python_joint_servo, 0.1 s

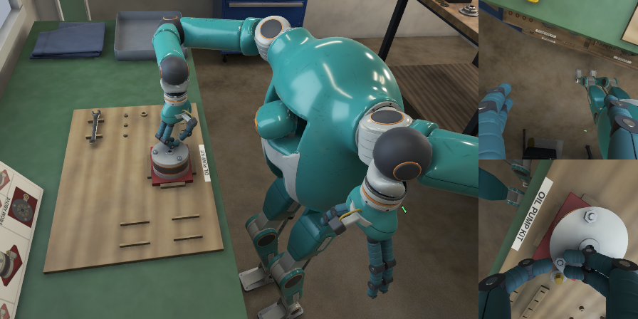R joints 72 61 -53 127 86 -98 59, 362 -170 90, 0 1 -100, 94 34 0, 13, tips 0 -16 130, 12 14 130, -12 14 130. L joints 95 128 -61 134 -57 96 -59, 233 399 265, 1 0 -100, 0 -100 0, 126, tips 0 75 145, 12 -74 147, -12 -74 147. Torso joints 471. Base. Camera 602 619 822, -36 -62 -69, -90 43 7
right.servo_j([1.259, 1.073, -0.920, 2.217, 1.503, -1.706, 1.029])
right.gripper.move(0.013)
right.move_thumb(0.000, -0.016, 0.130)
right.move_index(0.012, 0.014, 0.130)
right.move_middle(-0.012, 0.014, 0.130)
left.servo_j([1.656, 2.242, -1.061, 2.331, -1.000, 1.683, -1.022])
left.gripper.move(0.126)
left.move_thumb(0.000, 0.075, 0.145)
left.move_index(0.012, -0.074, 0.147)
left.move_middle(-0.012, -0.074, 0.147)
torso.move(0.471)
base.move(0.000, 0.000, 0.000)

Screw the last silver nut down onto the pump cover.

right.servo_j([1.265, 1.080, -0.929, 2.220, 1.502, -1.699, 0.549])
